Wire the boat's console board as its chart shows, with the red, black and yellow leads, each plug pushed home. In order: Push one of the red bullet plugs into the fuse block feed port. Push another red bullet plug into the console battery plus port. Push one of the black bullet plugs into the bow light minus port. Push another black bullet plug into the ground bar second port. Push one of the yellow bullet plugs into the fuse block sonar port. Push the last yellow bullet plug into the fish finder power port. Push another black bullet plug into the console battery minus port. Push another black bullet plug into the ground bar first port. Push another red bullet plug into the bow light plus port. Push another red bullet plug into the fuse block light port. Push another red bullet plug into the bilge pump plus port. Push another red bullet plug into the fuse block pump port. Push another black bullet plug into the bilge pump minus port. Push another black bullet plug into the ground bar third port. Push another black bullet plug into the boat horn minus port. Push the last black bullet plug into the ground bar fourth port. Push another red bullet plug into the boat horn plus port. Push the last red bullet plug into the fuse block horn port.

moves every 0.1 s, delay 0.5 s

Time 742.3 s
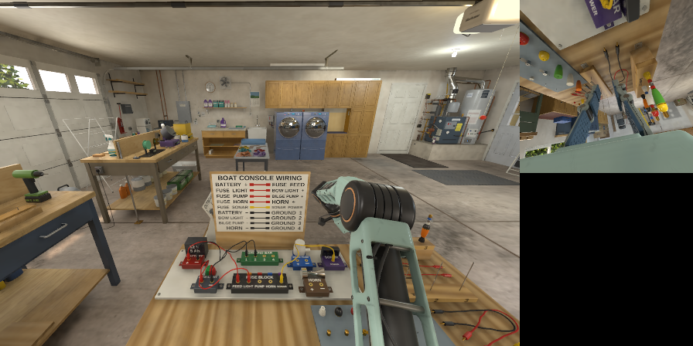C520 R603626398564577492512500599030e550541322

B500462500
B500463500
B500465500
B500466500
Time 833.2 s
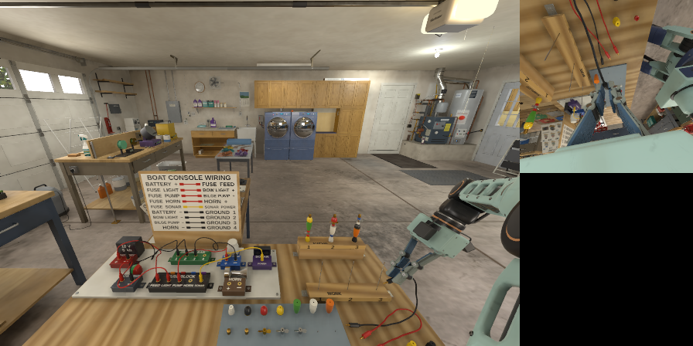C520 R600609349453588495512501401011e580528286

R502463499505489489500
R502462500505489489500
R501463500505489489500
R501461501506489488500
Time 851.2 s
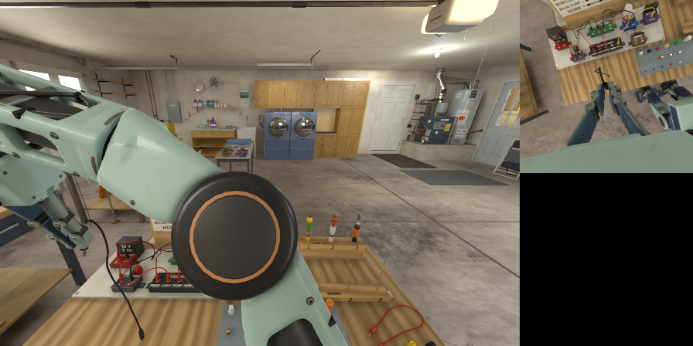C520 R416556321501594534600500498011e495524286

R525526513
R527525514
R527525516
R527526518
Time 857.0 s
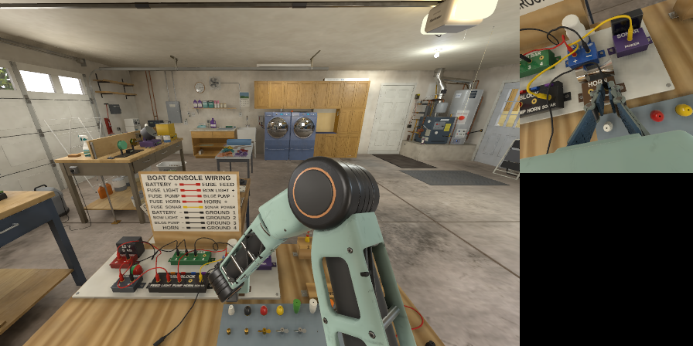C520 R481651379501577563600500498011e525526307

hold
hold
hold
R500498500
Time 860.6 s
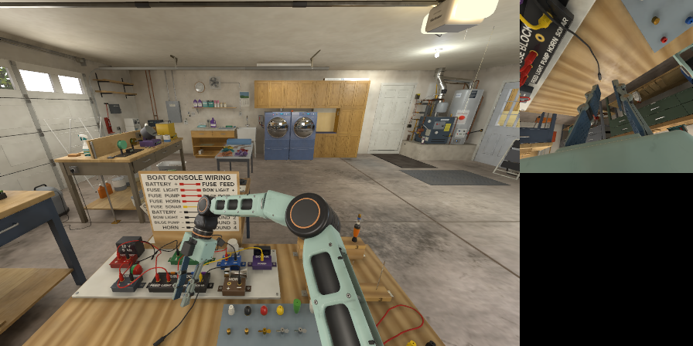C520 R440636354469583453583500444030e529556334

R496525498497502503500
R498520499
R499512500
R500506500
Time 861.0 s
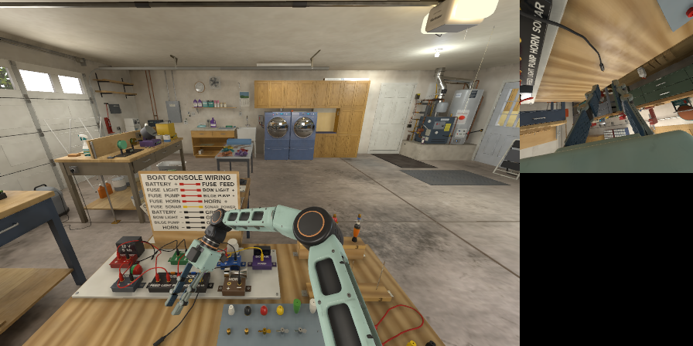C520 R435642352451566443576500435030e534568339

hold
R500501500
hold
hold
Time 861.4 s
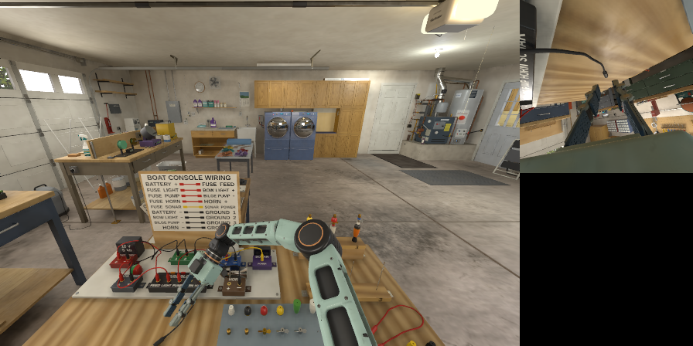C520 R433652351446560441574500432030e536578342

R498502497500500500494
R495505493501500500500
R492509489501501499500
R489511486501501499500
R489513486
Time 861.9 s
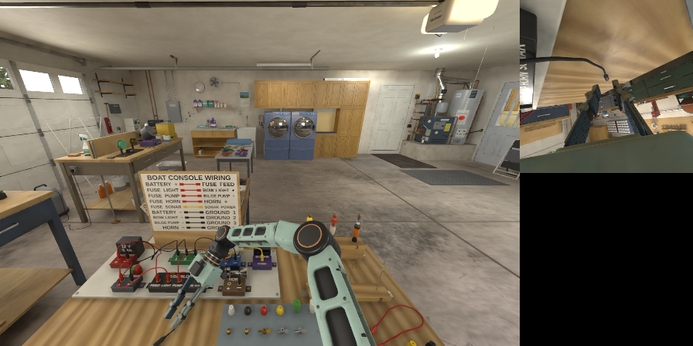C520 R433654351446560441574500432030e536579342

R491513488501501499500
R494511493
R497507497
R499505499
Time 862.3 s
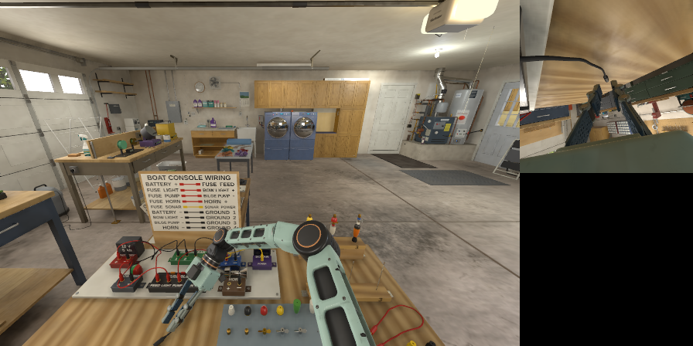C520 R431656348446561442573500432024e535579342

R499503499
R500502499500500500490
R500502499500500500490
R499502500500500500490
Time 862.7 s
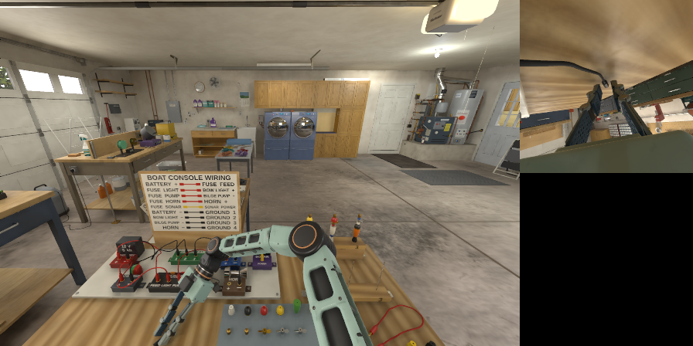C520 R427661343446562443572500431024e533579343

R499502500500500500486
hold
hold
hold
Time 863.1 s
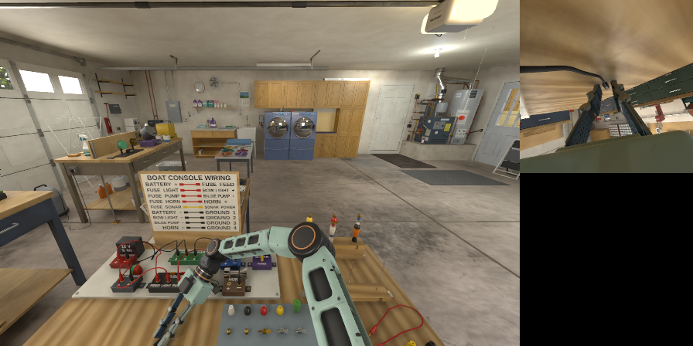C520 R427662343446562443572500431023e532580343

hold
hold
hold
R500498500
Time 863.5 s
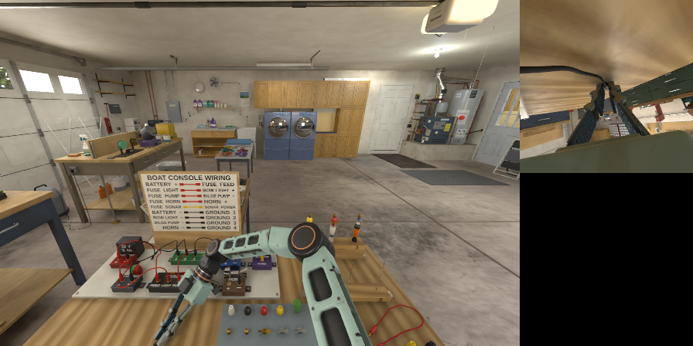C520 R426662343446562443572500431011e532580343

R500494500
R500485501502498499500
R501477502504497497500
R501469502507495494500e490470491
R501464502509493492500e485466488
R501462504511492491500e480464485
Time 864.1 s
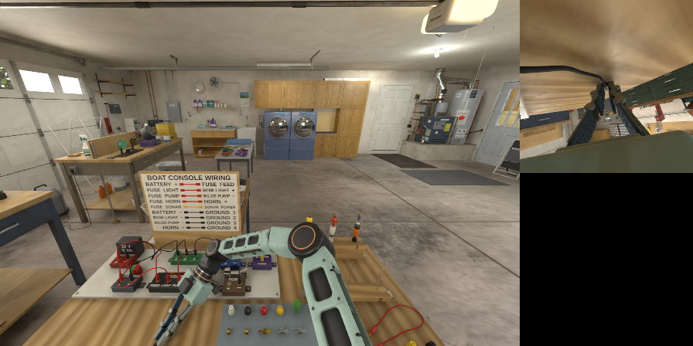C520 R427662343446562443572500431011e532580343

R501460506512491490500
R502460508513491490500
R502461510513491491500
R502462512514491492500
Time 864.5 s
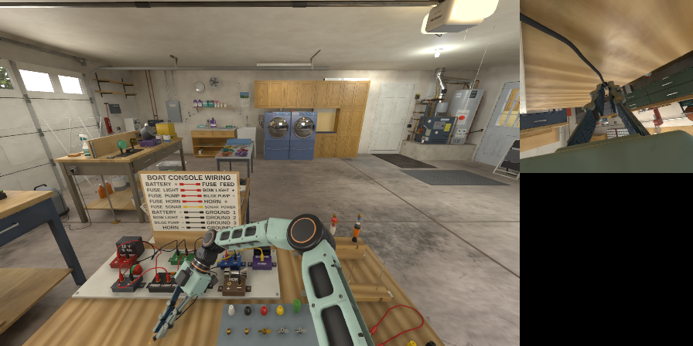C520 R427653343451568445575501434011e530571340

R502462515514490492500
R503463518514490492500
R503466521515491493500e482490486
R503468523515491494500
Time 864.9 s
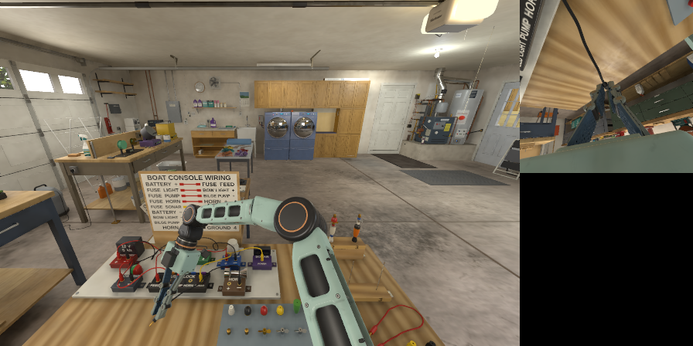C520 R428635346469583453583500445011e521555332

R504470526515491494500
R504472530516491494500
R504476532516491495500
R505480535516491496500
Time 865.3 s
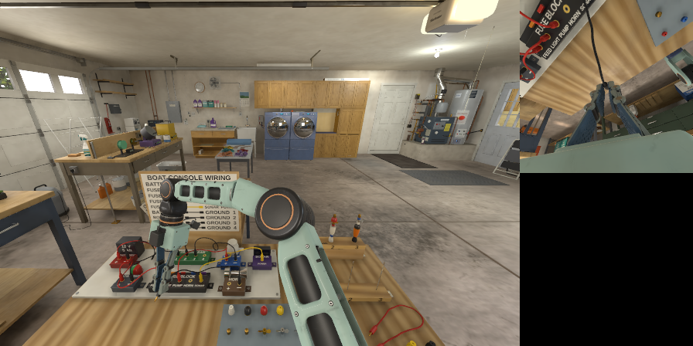C520 R429618352485594469590500457011e511546324

R505484538516491497500
R505491540516491497500
R505497541516491497500
R505503540517491498500
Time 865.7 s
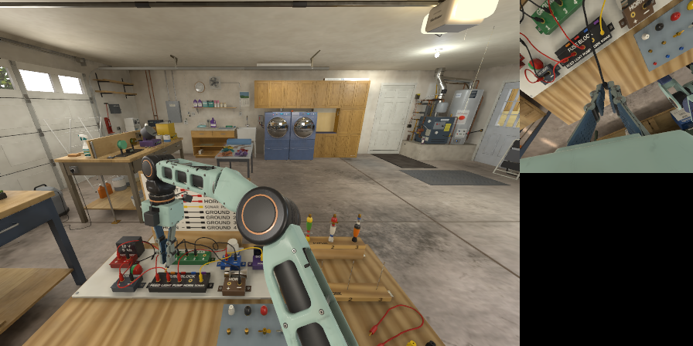C520 R431604364497599490595500470011e504543319

R506509540517490499500e517492502
R506516537517490500500
R504521534516491501500
R504527530516491501500
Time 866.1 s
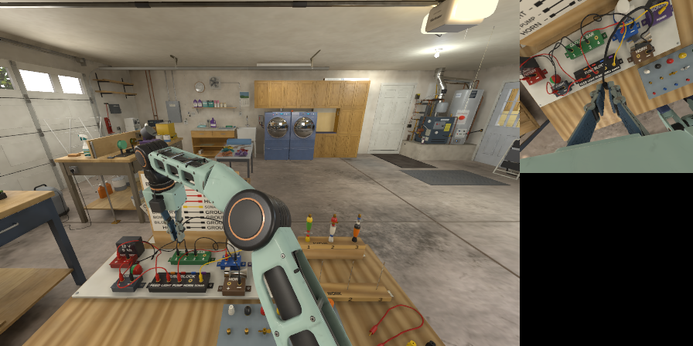C520 R433597380502599514599500483011e500543317

R504533526514492501500
R504539522511493502500
R502544518508495502500
R502547513505497501500e499512510
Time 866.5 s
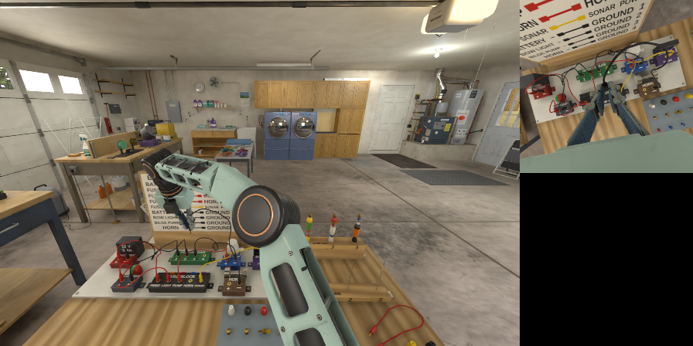C520 R436601397501592538600500497011e505541317

R501547508503498501500e497515511
R501542505e495514510
R500535502e494512508
R500525500e495509505
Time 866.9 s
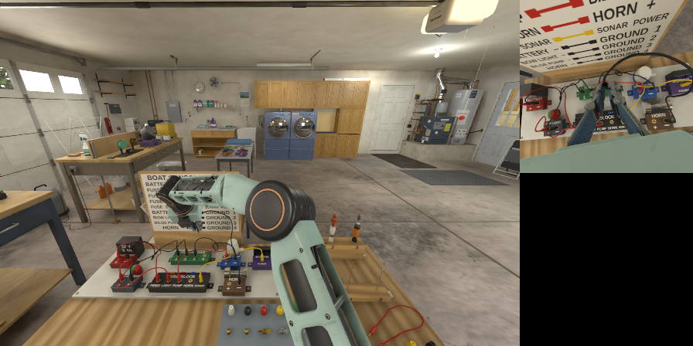C520 R437614410495582557600499509011e509539318

R501520499e496508504
R500511500
R500507500
R500503500
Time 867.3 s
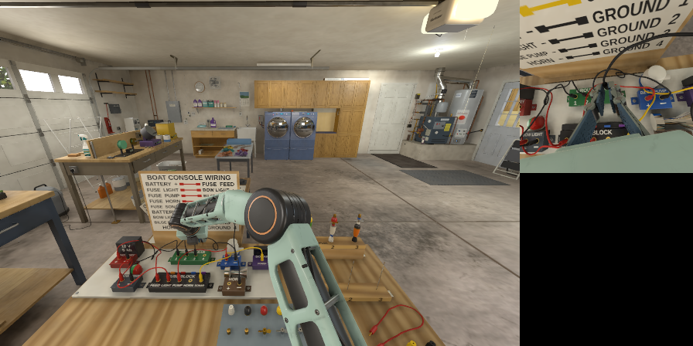C520 R438634414492579561599500512011e508545322

hold
hold
hold
hold
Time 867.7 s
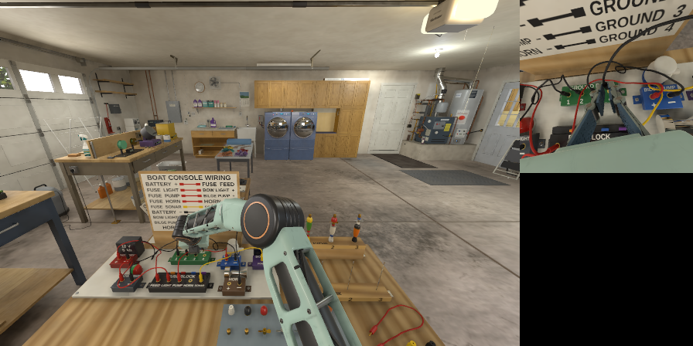C520 R438642414492579561599500513011e506548324

R501502500
R501504500
R501506499
R500507499501500500500
R500507499
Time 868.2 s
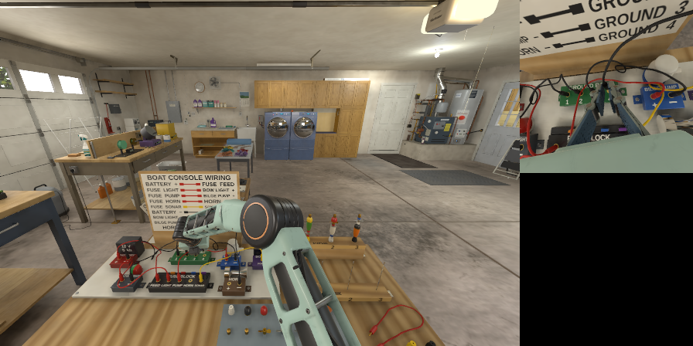C520 R438643414492579561599500513011e506549324

R500505499
R500504500
R500504500
R500503500
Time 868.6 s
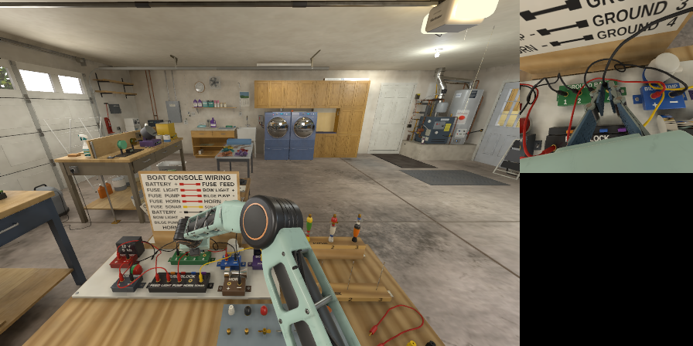C520 R438645414492578561599500513011e506549324

R500502500
R500502500
hold
hold
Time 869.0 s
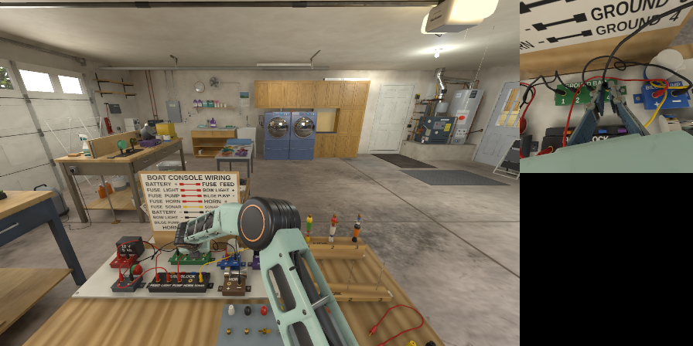C520 R438648414492578562599500513011e505550324

R500504500
R500506500
R500509500
R500513499
R500514499
R500517499
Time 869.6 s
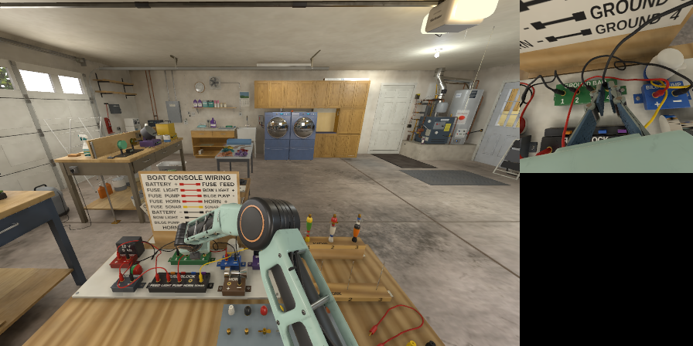C520 R438648414492578562599500513011e504550324

R500516499
hold
R500510499
R500506499
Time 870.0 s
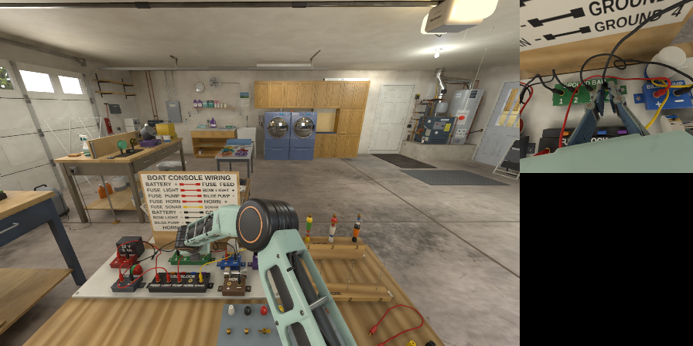C519 R438650415492577563599500513011e503551325

R500502500
R500499500
hold
hold
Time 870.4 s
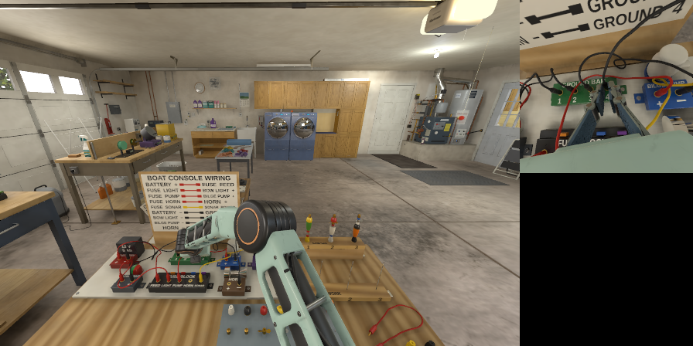C519 R438651415492576564599500512011e502551325

hold
hold
hold
R500498500
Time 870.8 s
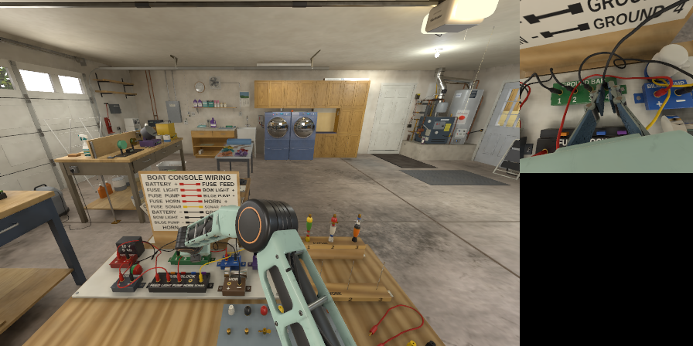C520 R438651414492578562599500513011e504551325

hold
hold
R500498500500500500515
hold
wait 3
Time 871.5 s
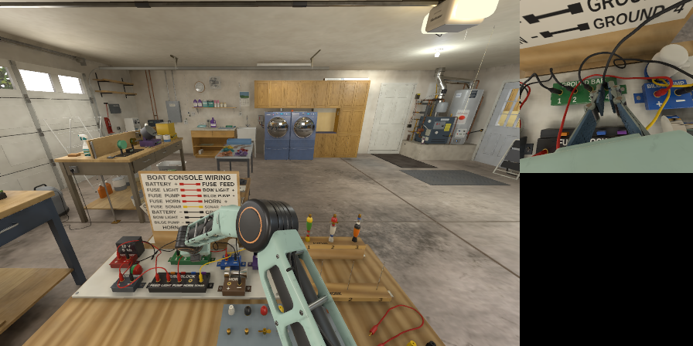C520 R438651414492578562599500513011e504551325

hold
R500499499
R500495497
R502488495499501500500
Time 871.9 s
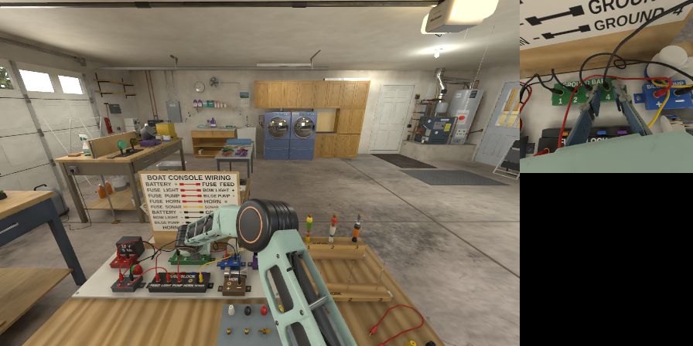C520 R438650414492578562599500513026e504551325

R506480492498502500500
R513475488496503500504
R522474484493505499500e521481493
R531477482491507499500e525482494
R540482480488509499500e528482493
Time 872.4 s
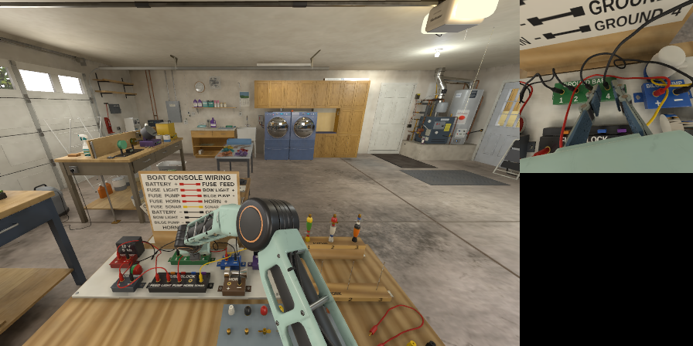C520 R438649413492578562599500512026e504550324

R546487478486511500500e529484493
R547491479486511500500e529487494
R549493479486511500500e530488493
R550494479486511501500e530489493
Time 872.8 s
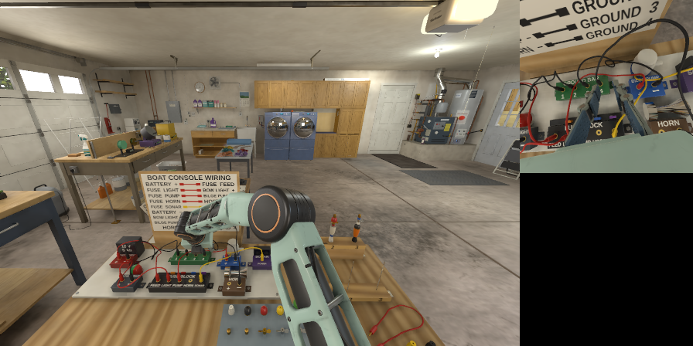C520 R446638408496583556600500506030e510543321

R548497479486510502500e529491493
R549497479486511502500e530492492
R548498479487511502500e529494492
R550498479486511503500
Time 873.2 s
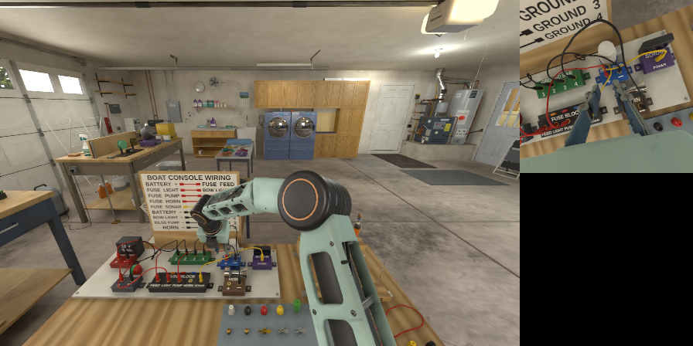C520 R466632398503592539600500491030e523535317

R549499480486511504500
R550499480487511504500
R550500479487510505500
R548500480488510505500e530502492
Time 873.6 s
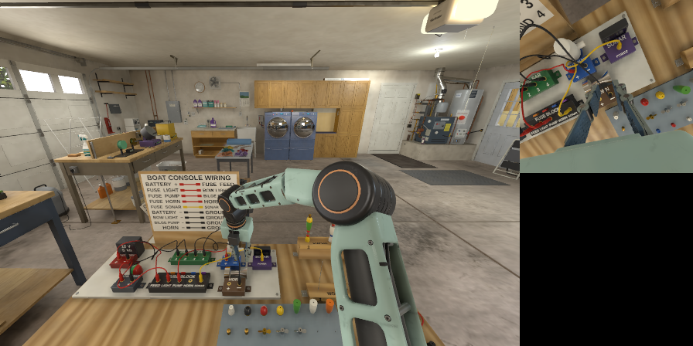C520 R487631389505598520597501475030e535530313

R549501480488511505500
R548501480488510506500
R548502480488510507500
R549503480488511507500
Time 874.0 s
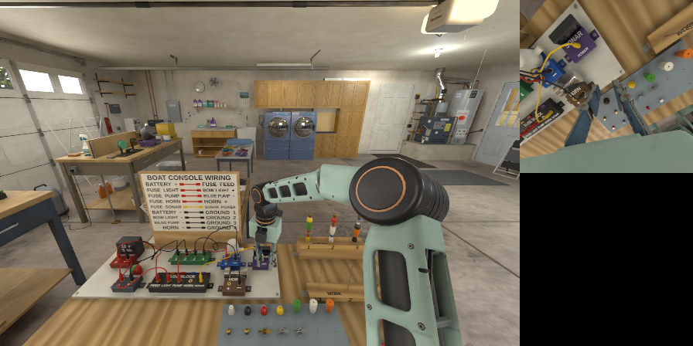C520 R508630380500600501592501460030e548528309

R548503480489510507500
R547503481489510507500e531512494
R548504481489510508500
R548505481490510509500
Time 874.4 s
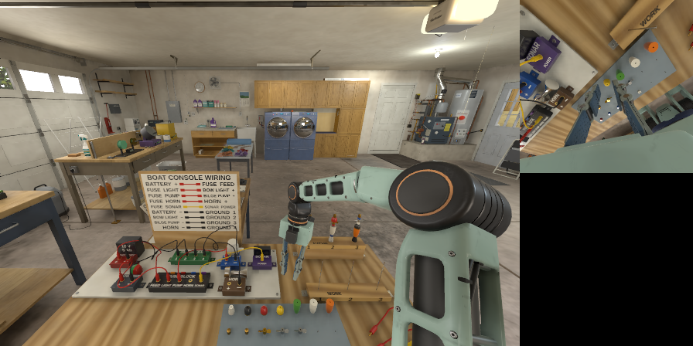C520 R530630371489598484584501446030e561528304

R548506480491510509500
R547507481491510509500
R547508482491510509500e532526495
R546510482491510510500
